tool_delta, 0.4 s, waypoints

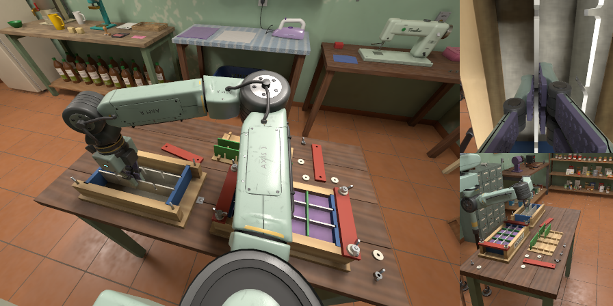R -292 468 318, 0 100 -1, 26 1 97, 3. Base. Camera 547, 0 74 68, 100 0 0

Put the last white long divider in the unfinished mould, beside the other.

R500500503500500500497 B500500500
